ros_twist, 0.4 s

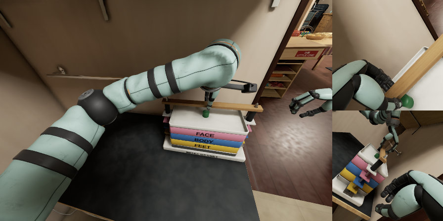R 623 -317 197, 5 34 -94, 21 91 35, 14, tips 13 26 105, 18 53 105, 3 53 105. L 599 -29 227, 6 -1 -100, -100 1 -6, 22, tips 12 -17 105, 17 -52 106, 4 -52 106. Base. Head 14 24. Camera 233 20 487, 74 22 -64, 23 -97 -7

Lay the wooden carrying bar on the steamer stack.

right_twist: {linear: {x: 0.000, y: 0.000, z: 0.000}, angular: {x: 0.00, y: 0.00, z: 0.00}}
right_gripper: {position: 0.014}
right_thumb: {thumb_x: 0.000, thumb_y: 0.000, thumb_z: 0.000}
right_index: {index_x: 0.000, index_y: 0.000, index_z: 0.000}
right_middle: {middle_x: 0.000, middle_y: 0.000, middle_z: 0.000}
left_twist: {linear: {x: 0.000, y: 0.000, z: 0.000}, angular: {x: 0.00, y: 0.00, z: 0.00}}
left_gripper: {position: 0.040}
left_thumb: {thumb_x: 0.001, thumb_y: 0.019, thumb_z: 0.000}
left_index: {index_x: 0.000, index_y: -0.030, index_z: 0.000}
left_middle: {middle_x: 0.000, middle_y: -0.029, middle_z: 0.000}
cmd_vel: {linear: {x: 0.000, y: 0.000}, angular: {z: 0.000}}
head: {pan: 0.00, tilt: 0.00}
